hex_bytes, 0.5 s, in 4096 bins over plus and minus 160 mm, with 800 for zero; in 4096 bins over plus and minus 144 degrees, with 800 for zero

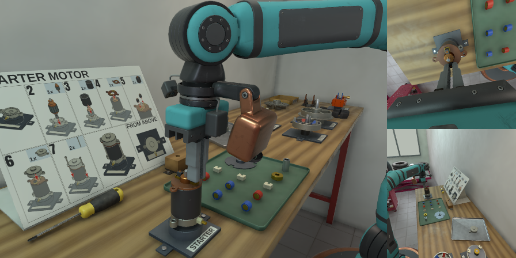R 11 206 421, -1 100 1, 62 0 79, 7. Camera 339, 1 29 96, 100 -3 0

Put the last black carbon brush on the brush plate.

7F980480A800800800EEB
